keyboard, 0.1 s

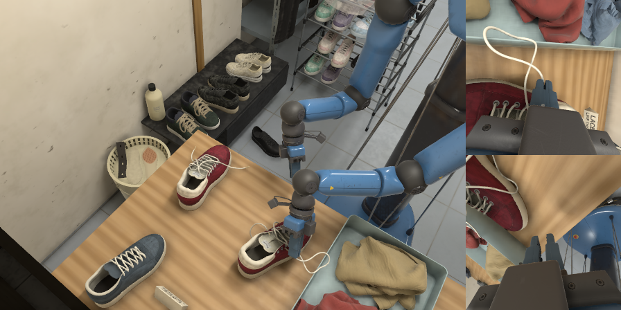R 226 1118 732, 12 88 -45, -11 47 88, 12. L 200 1119 465, -8 82 -57, -67 -47 -58, 2. Base. Camera 2039, 1 81 59, 100 -2 0

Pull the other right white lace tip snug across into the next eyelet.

L> r1 w2 k2 q1 l2 x2
